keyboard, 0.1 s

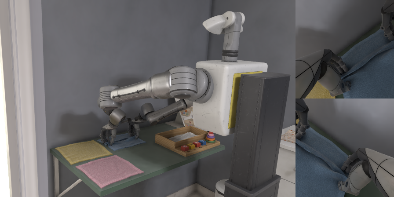R -64 652 1752, 0 100 1, -65 -1 76, 34, tips 15 27 133, 24 76 136, 7 78 135, -11 73 132. L -210 653 1628, -1 100 1, 65 1 -76, 30, tips 16 -31 132, 24 -75 134, 7 -80 134, -12 -77 131. Base. Camera 669, 1 22 98, 100 -4 0

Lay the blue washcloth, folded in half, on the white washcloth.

R> z14 thumb 0 -1 0 index 0 1 0 ring 0 3 0 L> thumb 0 1 0 middle 0 1 0 ring 0 2 0
